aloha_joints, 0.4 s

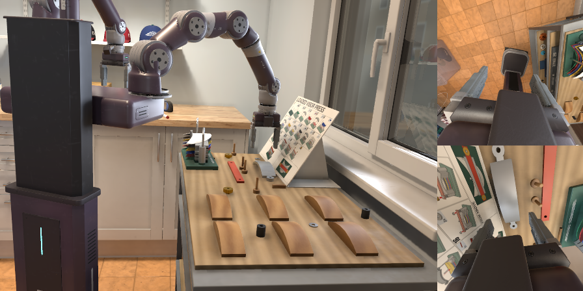R joints 39 50 21 73 0 36 117, 428 -485 109, 0 0 -100, -41 91 0, 78. L joints -10 9 19 110 0 42 10, 393 130 289, 0 0 -100, 0 -100 0, 94. Torso joints 850. Base. Camera -1035 -738 455, 93 27 -24, 30 -95 6
[-0.173, 0.159, 0.335, 1.922, -0.001, 0.726, 0.174, 1.00, 0.678, 0.878, 0.366, 1.268, 0.002, 0.630, 2.042, 0.83, 0.850, 0.000, 0.000, 0.000]

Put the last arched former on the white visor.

[-0.173, 0.159, 0.335, 1.922, -0.001, 0.726, 0.174, 1.00, 0.685, 0.962, 0.381, 1.221, 0.002, 0.579, 2.035, 0.71, 0.850, 0.000, 0.000, 0.000]
